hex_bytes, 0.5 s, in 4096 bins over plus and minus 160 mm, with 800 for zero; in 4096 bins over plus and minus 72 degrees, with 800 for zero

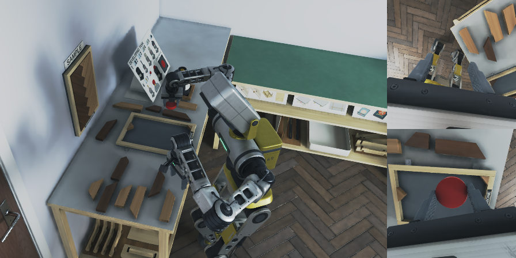R -37 1323 1597, -2 97 25, 100 1 7, 58. L 16 1163 943, 0 100 0, -55 0 83, 69. Base. Camera 1506, 4 68 73, 100 -6 0

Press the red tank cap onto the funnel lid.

CF8B098B98008008008A68008008008008008005F1800800800
